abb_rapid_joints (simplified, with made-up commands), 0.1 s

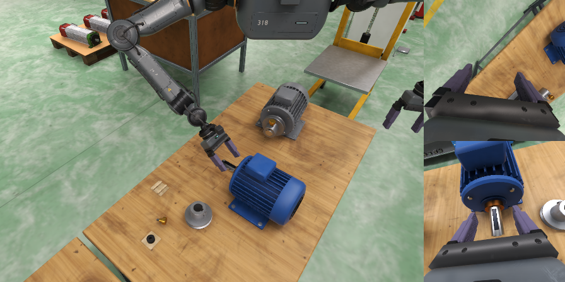R joints 55 65 -113 114 5 -11 -125, 386 -178 126, 44 59 -67, 80 -60 0, 78. L joints -12 94 -1 126 -66 -2 -56, 351 405 284, 13 -13 -98, -3 -99 13, 94. Torso joints 652. Base. Camera 1057 -233 924, -70 -1 -72, -2 100 0
T_ROB_R: MoveAbsJ [55.1,65.3,-113.0,114.1,5.1,-10.9,-124.8], v10, fine, tool0;
T_ROB_R: g_MoveTo 77.6;
T_ROB_L: MoveAbsJ [-12.4,94.4,-0.9,125.6,-66.0,-2.2,-56.0], v10, fine, tool0;
T_ROB_L: g_MoveTo 94.0;
Set_torso [651.7];
Set_base [0.0,0.0,0.0];

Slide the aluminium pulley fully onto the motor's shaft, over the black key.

T_ROB_R: MoveAbsJ [58.9,67.7,-112.0,116.9,-1.8,-12.5,-122.5], v200, fine, tool0;
T_ROB_L: MoveAbsJ [-12.9,94.5,-0.4,125.6,-65.8,-2.2,-56.0], v20, fine, tool0;
Set_base [-0.1,-0.2,0.0];
